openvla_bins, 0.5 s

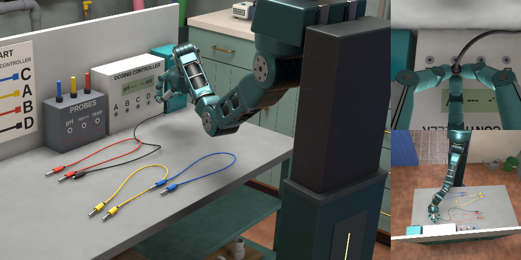R -113 -115 2152, -59 42 68, -80 -19 -57, 7, tips 0 -14 152, 14 8 152, -5 3 149. Base. Camera 849, 4 -92 -39

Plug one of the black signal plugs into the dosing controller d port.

125 137 134 135 124 135 0 128 126 129 131 129 130 125 129 129 128 128 128
